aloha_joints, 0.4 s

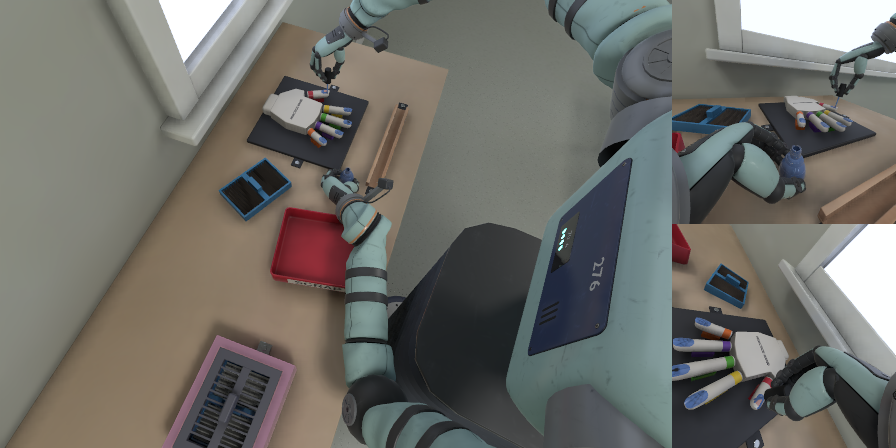R joints 66 71 -86 71 136 -35 -35, 564 -390 890, 0 0 -100, 82 57 1, 9, tips 13 26 105, 20 47 105, 5 48 105. L joints 32 1 -58 79 3 -44 113, 417 -193 823, 3 -78 -63, -100 -4 1, 25, tips 13 -19 104, 19 -56 106, 3 -56 105. Torso joints 292. Base. Camera 268 227 1513, 15 -40 -90, -90 -44 5
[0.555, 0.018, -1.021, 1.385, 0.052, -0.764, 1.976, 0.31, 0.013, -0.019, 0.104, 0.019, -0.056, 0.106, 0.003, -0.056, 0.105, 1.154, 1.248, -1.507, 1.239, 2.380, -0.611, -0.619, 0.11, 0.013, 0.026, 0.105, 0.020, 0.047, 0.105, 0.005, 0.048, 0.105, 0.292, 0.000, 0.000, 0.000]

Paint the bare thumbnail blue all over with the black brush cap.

[0.555, 0.018, -1.021, 1.384, 0.051, -0.763, 1.976, 0.13, 0.015, -0.048, 0.094, 0.017, -0.037, 0.099, 0.004, -0.045, 0.101, 1.147, 1.262, -1.503, 1.251, 2.381, -0.613, -0.624, 0.00, 0.014, 0.045, 0.099, 0.019, 0.040, 0.102, 0.004, 0.037, 0.099, 0.292, 0.000, 0.000, 0.000]
